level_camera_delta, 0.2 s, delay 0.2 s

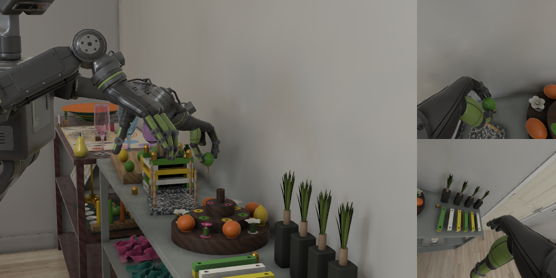R -123 262 1204, 0 100 0, 97 0 -24, 96, tips 15 -12 123, 21 106 124, 4 106 125, -13 107 122, -28 104 102. L -1 403 1781, 23 97 2, -73 18 -65, 27, tips 14 -27 124, 23 -68 125, 6 -69 125, -10 -43 56, -22 -41 51. Base. Camera 580, 0 19 98, 100 -1 0

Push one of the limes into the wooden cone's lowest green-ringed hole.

R500500500500500500500 L469529411500500500485t502472490i498515496m500513495r500500500l501501501 B500500500
